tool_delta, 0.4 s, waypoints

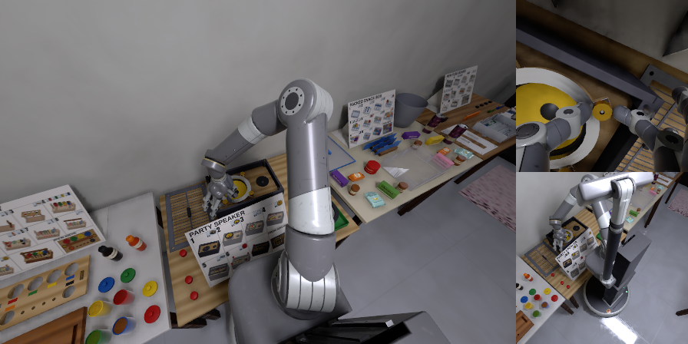R -162 786 475, 0 100 -1, -70 -1 -71, 27, tips 0 -26 175, 30 96 176, 0 25 178, -30 96 176. Base. Camera 940, 0 77 64, 100 0 0

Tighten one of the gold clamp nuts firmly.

R500500500500500500488t500504500i500529481m500490498r500529481 B500500500
